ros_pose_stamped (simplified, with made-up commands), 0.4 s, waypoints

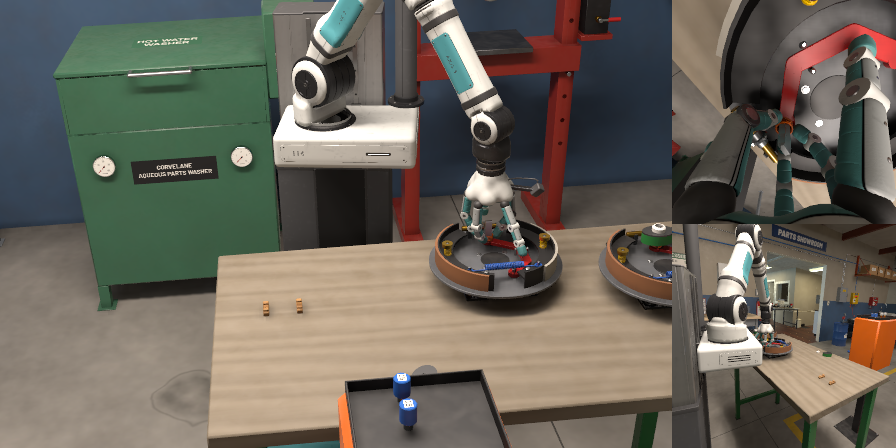R 310 379 75, -1 1 -100, 36 -93 -2, 21, tips 0 -17 147, 100 -33 140, 11 15 147, -12 17 147, -94 -30 144. Base. Camera 1966 267 1006, -87 -11 -48, -11 99 -4
pose: {position: {x: 0.3096, y: 0.3789, z: 0.0747}, orientation: {x: -0.984, y: -0.181, z: 0.004, w: 0.007}}
gripper: {position: 0.0215}
thumb: {thumb_x: 0.0000, thumb_y: -0.0173, thumb_z: 0.1470}
index: {index_x: 0.0997, index_y: -0.0326, index_z: 0.1401}
middle: {middle_x: 0.0106, middle_y: 0.0154, middle_z: 0.1469}
ring: {ring_x: -0.0116, ring_y: 0.0165, ring_z: 0.1466}
little: {little_x: -0.0938, little_y: -0.0302, little_z: 0.1436}
base: {forward: 0.0000, left: 0.0000, turn_left: 0.000}

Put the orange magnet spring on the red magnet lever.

pose: {position: {x: 0.3097, y: 0.3792, z: 0.0787}, orientation: {x: -0.984, y: -0.180, z: 0.005, w: 0.007}}
gripper: {position: 0.0299}
thumb: {thumb_x: 0.0000, thumb_y: -0.0216, thumb_z: 0.1466}
index: {index_x: 0.1016, index_y: -0.0331, index_z: 0.1389}
middle: {middle_x: 0.0130, middle_y: 0.0188, middle_z: 0.1469}
ring: {ring_x: -0.0139, ring_y: 0.0199, ring_z: 0.1463}
little: {little_x: -0.0968, little_y: -0.0312, little_z: 0.1417}
